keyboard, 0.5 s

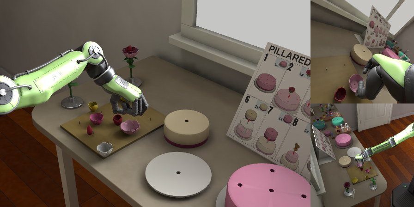R -79 667 1013, 2 100 -1, 98 -2 -20, 13, tips 18 27 106, 17 67 108, 6 43 74, -10 40 66. Base. Camera 734, 0 52 85, 100 0 0

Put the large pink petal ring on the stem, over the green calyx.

> z76 thumb -1 -36 17 index 4 36 18 middle -1 60 51
